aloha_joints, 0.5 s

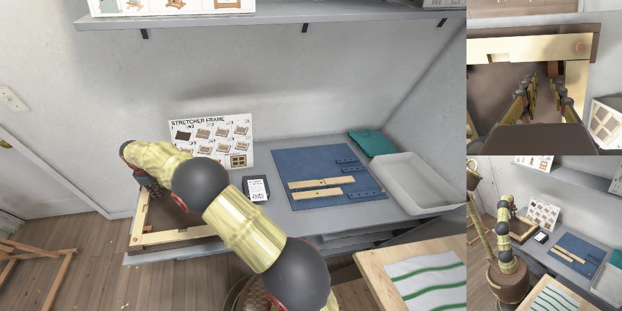R joints -50 30 33 56 -1 61 -47, 489 545 866, 0 -2 -100, 99 14 0, 26. Torso joints 123. Base. Camera 55 195 1612, 66 -1 -75, -1 -100 0
[-0.876, 0.522, 0.574, 0.983, -0.011, 1.070, -0.827, 0.19, 0.123, 0.000, 0.000, 0.000]

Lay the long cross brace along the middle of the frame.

[-0.849, 0.413, 0.564, 1.046, -0.003, 1.119, -0.867, 0.35, 0.123, 0.000, 0.000, 0.000]
